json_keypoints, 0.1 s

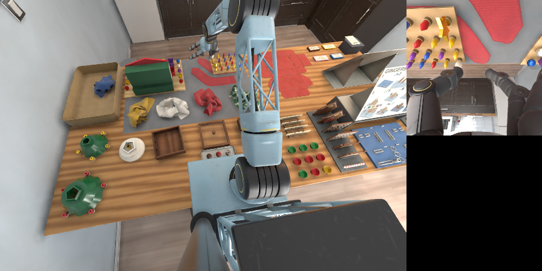R 1006 7 929, 48 -2 -88, 6 100 1, 44, tips 0 -34 176, 30 125 157, 0 32 178, -30 124 157. Base. Camera 1 195 1655, 43 -7 -90, -15 -99 0
{"arm": {"points": [948.9, 9.1, 1034.2, 1004.3, -25.1, 928.5, 1008.4, 38.3, 929.3], "thumb": [0.0, -34.5, 175.8], "index": [30.3, 124.8, 156.9], "middle": [0.0, 32.4, 178.4], "ring": [-30.3, 124.2, 157.2]}, "base": [0.0, 0.0, 0.000]}

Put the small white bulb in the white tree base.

{"arm": {"points": [1000.8, -15.3, 1022.1, 1054.0, -61.5, 919.8, 1069.8, 0.8, 920.0], "thumb": [0.0, -35.2, 176.0], "index": [30.3, 125.7, 156.6], "middle": [0.0, 32.9, 178.6], "ring": [-30.3, 124.4, 157.0]}}
